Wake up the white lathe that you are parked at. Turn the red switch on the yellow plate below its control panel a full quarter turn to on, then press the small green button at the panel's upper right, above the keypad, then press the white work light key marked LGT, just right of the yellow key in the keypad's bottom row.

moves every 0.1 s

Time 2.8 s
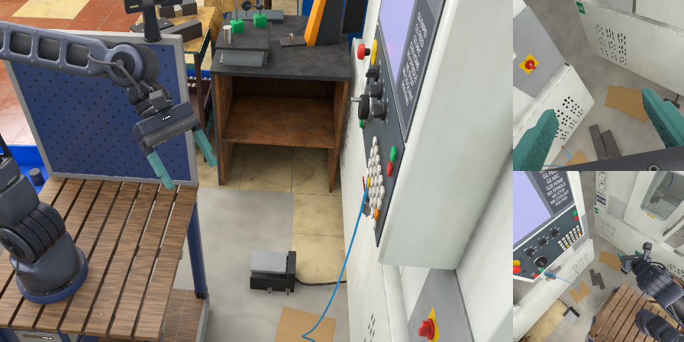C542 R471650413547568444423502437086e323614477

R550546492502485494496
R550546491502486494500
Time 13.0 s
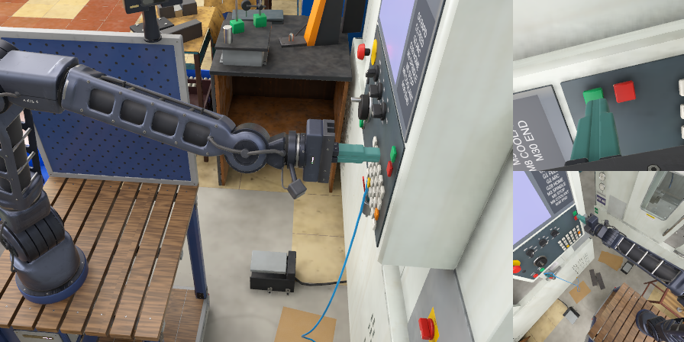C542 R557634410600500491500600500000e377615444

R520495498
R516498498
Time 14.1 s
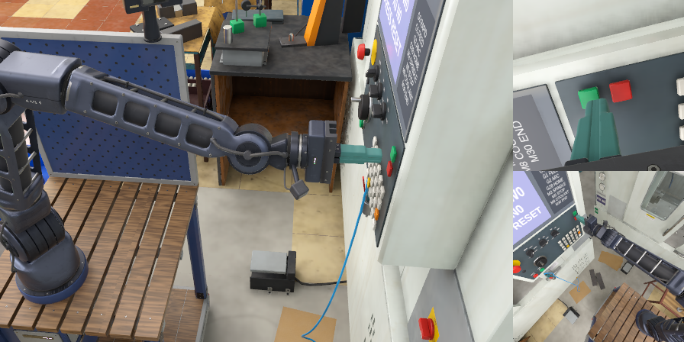C542 R557636411600500491500600501000e378615444

R486541523
R491550527
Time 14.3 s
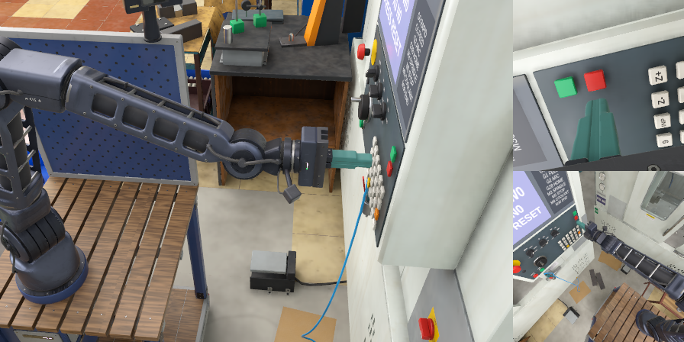C542 R554644416600500491500600500000e377614446

R495554528
R499555529
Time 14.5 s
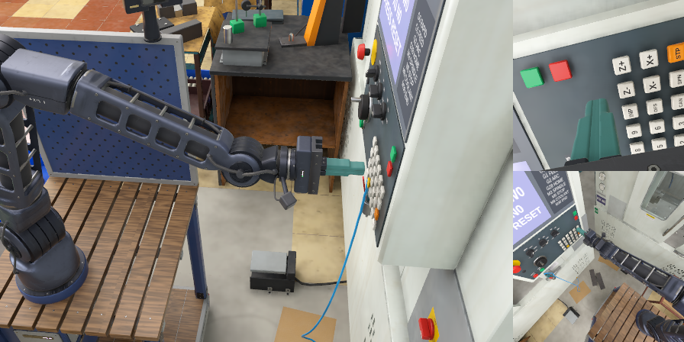C542 R553654421600500491500600500000e377614448

R503556529
R506555528
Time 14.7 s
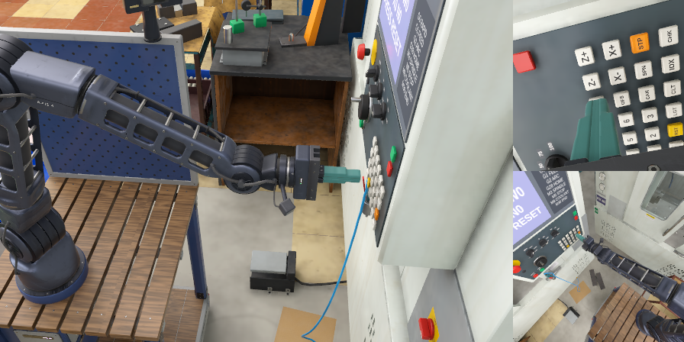C542 R554663426600500491500600500000e380615448

R509554528
R512548524
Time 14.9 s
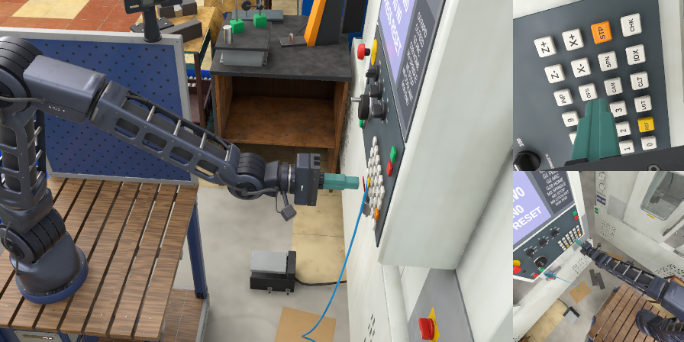C542 R555673430600500491500600500000e384616447

R516541520
R517529513
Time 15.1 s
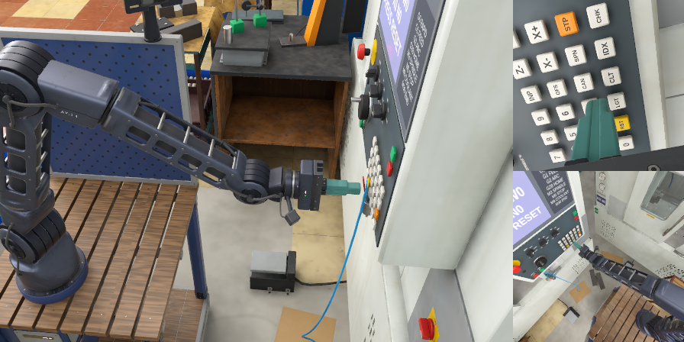C542 R558680434600500491500600500000e390618446

R518518508
R517508503
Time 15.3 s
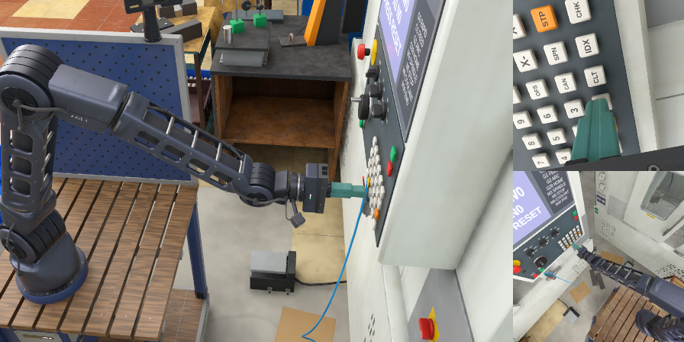C542 R561683435600500491500600500000e394619445

R515503501
R510500500
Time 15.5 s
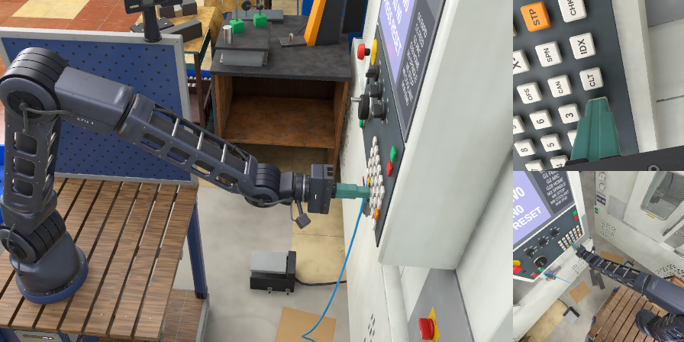C542 R564683435600500491500600500000e397620445

hold
R503500500
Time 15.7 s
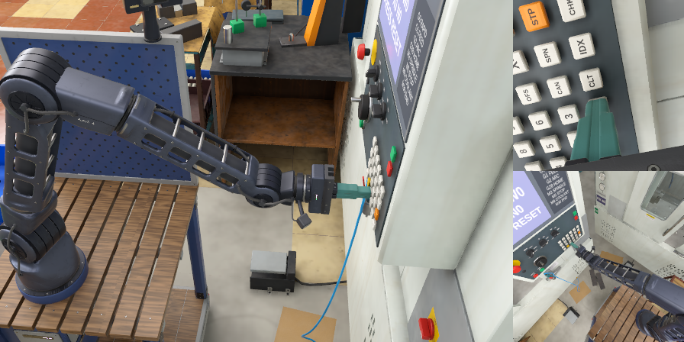C542 R564683435600500491500600500000e397621445

R501500500500500500510
R501501500500500500505
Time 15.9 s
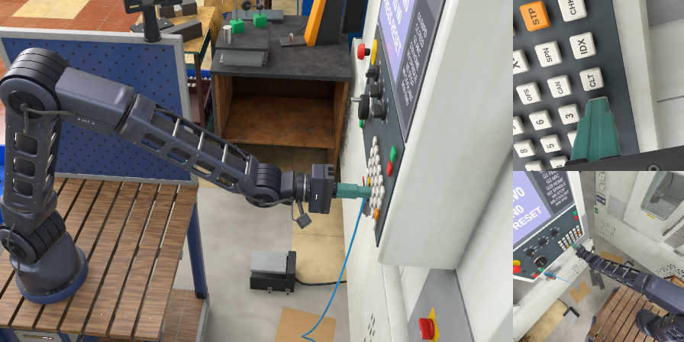C542 R564683435600500491500600500000e397621445

hold
hold
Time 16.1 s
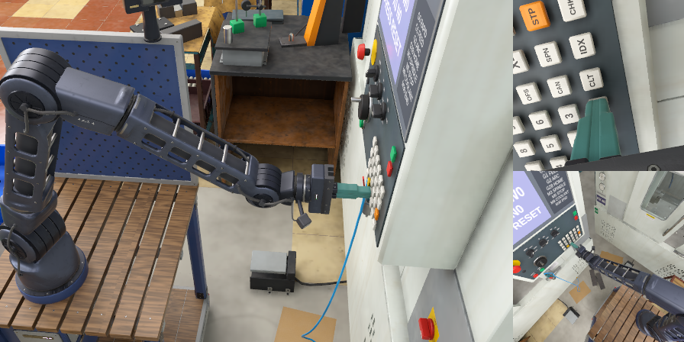C542 R564683435600500491500600500000e397621445

hold
hold
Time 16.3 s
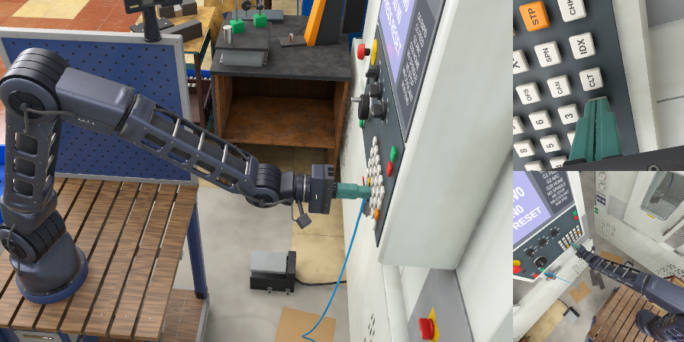C542 R564683435600500491500600500000e397621445

R493500501
R483500501500500501540
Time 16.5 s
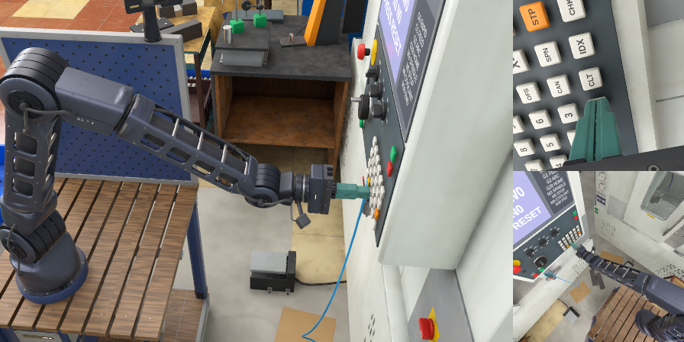C542 R563683435600500491500600500000e397620445

R469500502499500501540
R457500503499500500540
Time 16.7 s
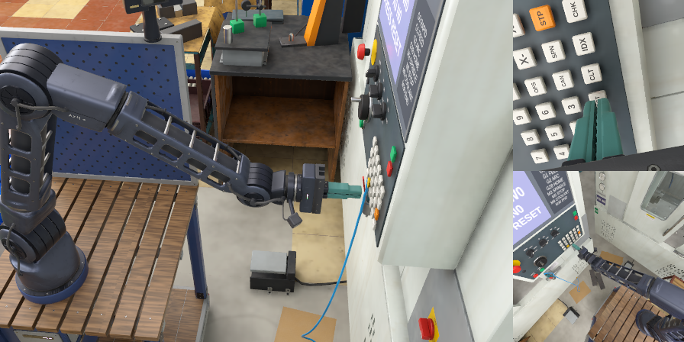C542 R557683435600500491500600500012e393619446

R448500504500500500540
R445500504500500500540
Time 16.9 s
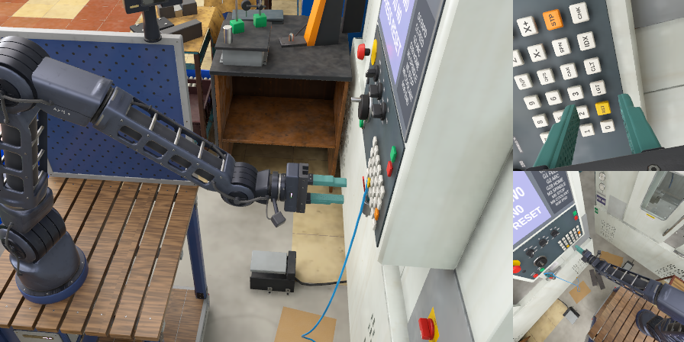C542 R550683436600500491500600500041e386616448

R451499504500500500540
R461500503500500500540
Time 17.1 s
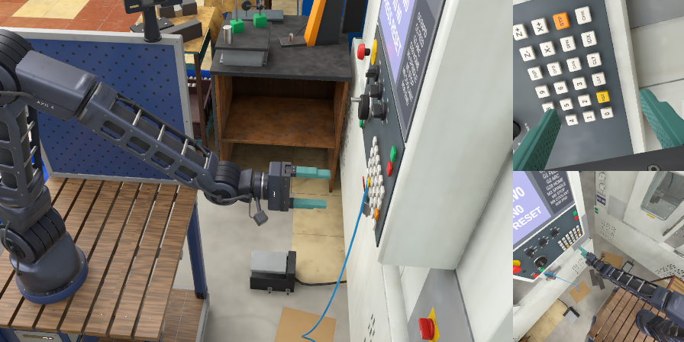C542 R539683437600500491500600500092e378614451

R476500502500500500529
hold
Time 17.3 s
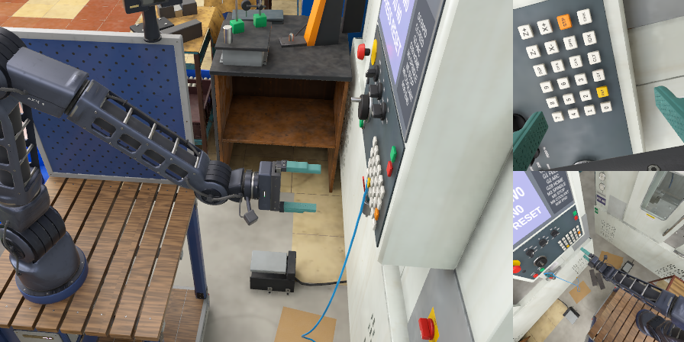C542 R536683437600500491500600500110e374613453

hold
hold
